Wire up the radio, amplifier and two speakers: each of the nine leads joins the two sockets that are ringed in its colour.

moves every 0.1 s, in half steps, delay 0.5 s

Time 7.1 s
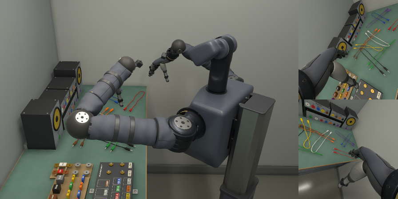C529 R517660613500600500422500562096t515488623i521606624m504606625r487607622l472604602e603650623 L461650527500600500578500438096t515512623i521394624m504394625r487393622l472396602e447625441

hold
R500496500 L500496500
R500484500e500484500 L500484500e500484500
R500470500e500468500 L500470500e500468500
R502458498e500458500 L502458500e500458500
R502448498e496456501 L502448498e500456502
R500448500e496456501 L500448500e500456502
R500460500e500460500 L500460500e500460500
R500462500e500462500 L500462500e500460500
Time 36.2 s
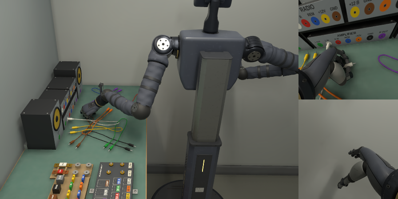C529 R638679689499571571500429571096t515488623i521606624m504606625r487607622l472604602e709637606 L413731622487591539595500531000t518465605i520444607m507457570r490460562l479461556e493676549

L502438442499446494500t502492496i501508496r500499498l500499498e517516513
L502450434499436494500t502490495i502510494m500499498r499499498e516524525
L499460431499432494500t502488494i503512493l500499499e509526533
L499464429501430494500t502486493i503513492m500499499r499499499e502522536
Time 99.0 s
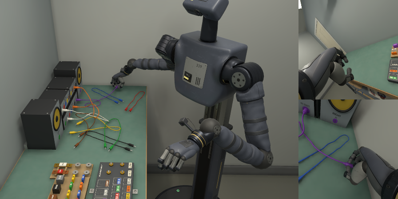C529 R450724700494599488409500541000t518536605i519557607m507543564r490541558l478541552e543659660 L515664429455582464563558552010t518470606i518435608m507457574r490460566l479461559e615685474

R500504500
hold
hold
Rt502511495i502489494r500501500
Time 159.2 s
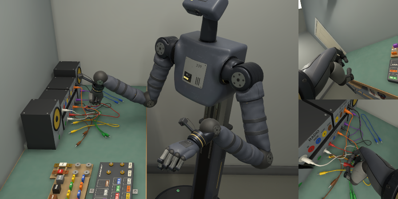C529 R418701593469589468497533594001t517534606i519556608m507545563r490543556l478542551e502690601 L514664429456582464563557552010t518470606i518435608m507457574r490460566l479461559e615685474

Rt502508496
R500500500i499492496
Ri501493496
hold
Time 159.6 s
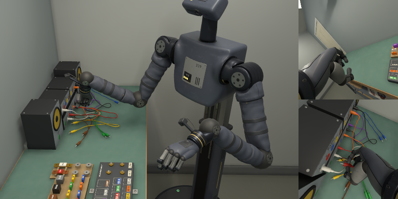C529 R405701591467589469505534594001t517534606i521556608m507545563r490543556l478542551e491686595 L514664429456582464563557552010t518470606i518435608m507457574r490460566l479461559e615685474

R498500500
R488500501
R476500501500498502500
R465500501500496502500
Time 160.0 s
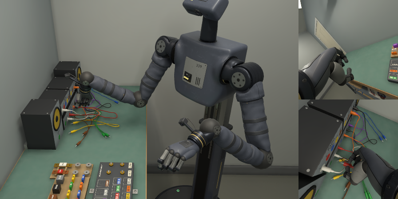C529 R405701591466589469504534594002t518534606i519556608m507546562r490543556l478542551e491686595 L514664429456582464563557552010t518470606i518435608m507457574r490460566l479461559e615685474

R462500502500496502500
R467498501500496502500
R475498499
R484498501
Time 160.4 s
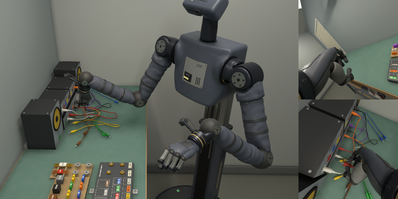C529 R402701591466589469504534594002t518534606i519556608m507546562r490543556l478542551e489685595 L515664429456582464563557552010t518470606i518435608m507457574r490460566l479461559e615685474

R490498500500500502500
R492500500
hold
R498500500
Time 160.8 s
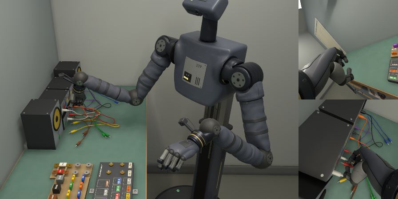C529 R395701591466589468501534594002t518534606i519556608m507546562r490543556l478542551e484683595 L514664429456582464563557552010t518470606i518435608m507457574r490460566l479461559e615685474

hold
hold
R492500500t501509495i502491495
R484500499t502513493i503487492
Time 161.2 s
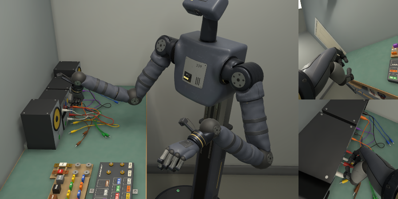C529 R393701591465588468501534594002t518534606i519556608m507546562r490543556l478542551e483682595 L514664429456582464563557552010t518470606i518435608m507457574r490460566l479461559e615685474

R482500500t502515492i503486491
R480500500t503518490i504483489
R478500501t504521488i505481487
R477500499t504523485i505478484
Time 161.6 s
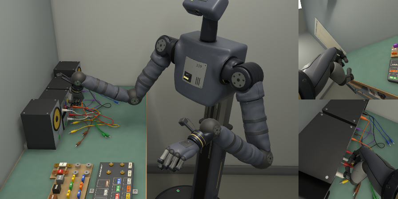C529 R393701591465588468501534594002t518534606i519556608m507546562r490543556l478542551e483682594 L515664429456582464563558552010t518470606i518435608m507457574r490460566l479461559e615685474

R478500501t505525483i506476482
R476500501t506527481i506474479
hold
hold
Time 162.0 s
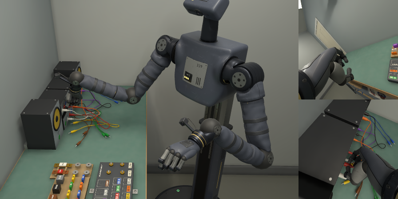C529 R390701592466588468501534594001t517535606i519556608m507546562r490543556l478542551e480680594 L515664429455582464563558552010t518470606i518435608m507457574r490460566l479461559e615685474

Rt507526481i507474478
hold
hold
R494500501t503515492i503485491
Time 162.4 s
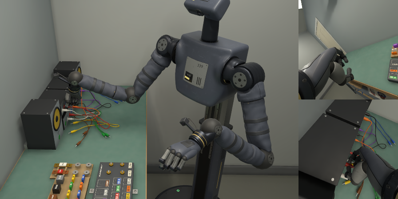C529 R390701591466588469501534594000t515536605i518557608m507546563r490543556l478542551e479680594 L516663429455582464563558552010t518470606i518435608m507457574r490460566l479461559e615685474

R506500501t500499500i500499500
R506500501t500498500i500501500
R508498500t500497500i500503500
R519482504t500497499i500503499
R533464511t500494500i499507499m500499503r500499502l500499501
R560456524500494500500t501497500m500498507r500496504l501497503e527516529
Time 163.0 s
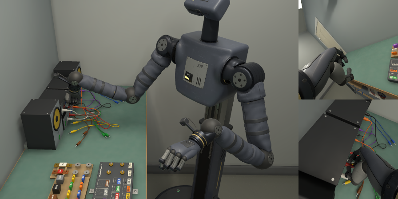C529 R390701591465588469501534594000t515536606i518557608m507546563r490543556l478542551e480680594 L515664429455582464563558552010t518470606i518435608m507457574r490460566l479461559e615685474

R581460534502486500500t502499501i499503500m500498507r500499505l501498505e547526545
R577484553504466501500m499499507r500499503e566528568
R560512569507446505500m499500505r500501504l500500502e580522587
R549526577508436507500t501500500l500500502e588514598
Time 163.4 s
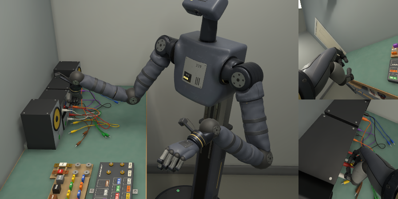C529 R393698592465588468501534594006t515532605i518560608m507546563r490543556l478542551e482682595 L514664428456582464563557552010t518470606i518435608m507457574r490460566l479461559e615685474

R545528576508434507500r500501503
R545528574506434509500m500500501r500500502l500500502
R547526574506436509500
R547526574504436509500r500499501l501500502
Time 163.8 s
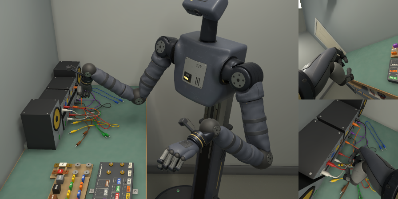C529 R408693601470589465483532593009t516529606i517565608m506543571r490541561l479539556e496687609 L514664428455582464563557552010t518470606i518435608m507457574r490460566l479461559e615685474

R547528574502434510500r500499501
R545528574500434510500
R545528574500436510500r500499501
R544528572498436511500
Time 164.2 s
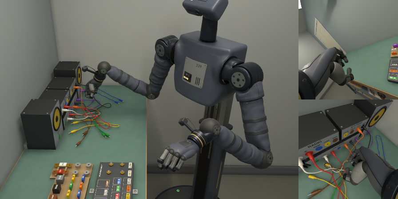C529 R419699617485589458438525575009t517530606i517565608m506543574r490542564l478539558e516686628 L514664429456582464563557552010t518470606i518435608m507457574r490460566l479461559e615685474

R544528570496434511500
R544526570496434511500
R544526570494434511500
R544528570494434509500
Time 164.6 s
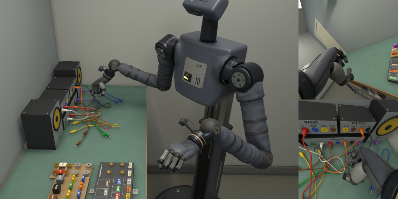C529 R428704632498590456411519542009t517530606i517565608m506543574r490541565l479539559e528681639 L515664429455582464563558552010t518470606i518435608m507457574r490460566l479461559e615685474

R544528570493434508500
R543526568493436506500
R540524563493440506500
R531520551493452506500
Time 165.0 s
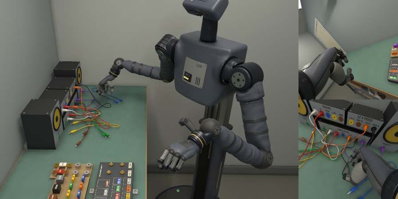C529 R440711650515589457401511489009t517530606i517565608m506543574r490540566l479539559e531670652 L515664429455582464563558552010t518470606i518435608m507457574r490460566l479461559e615685474

R522514536495466503500
R514508519498482500500
R505502505
hold
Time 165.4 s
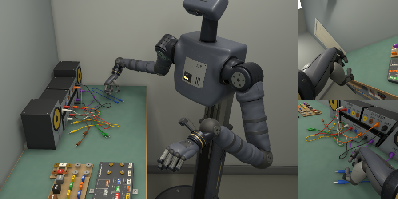C529 R450717665529588462417503444009t517530606i517565608m506543574r490540566l479539559e518662660 L514664429455582464563558552010t518470606i518435608m507457574r490460566l479461559e615685474

R500500500502500500500
R502502500
R507512492
R515524484500498500500
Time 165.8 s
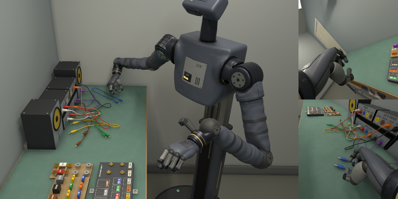C529 R454719672535587466431499428009t517529606i517565608m506543574r490540566l479539559e510658661 L514664429456582464563557552010t518470606i518435608m507457574r490460566l479461559e615685474

R521536481
R521544481500498500500
R515542484
R509534492
